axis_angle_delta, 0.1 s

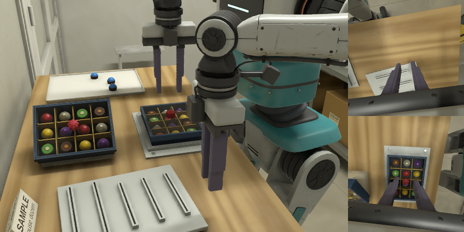R 330 -16 120, 0 1 -100, -97 24 0, 42. L 385 339 87, 0 0 -100, 16 99 0, 28. Base. Camera 647 807 475, -33 -83 -45, -93 37 0

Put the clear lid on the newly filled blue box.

right position: -0.5 -3.3 1.6; rotation: -0.05 0.01 -1.00 5.3
left position: 0.0 0.0 0.0; rotation: 0.00 -0.99 0.12 0.1
base: 0.0 0.0 0.0
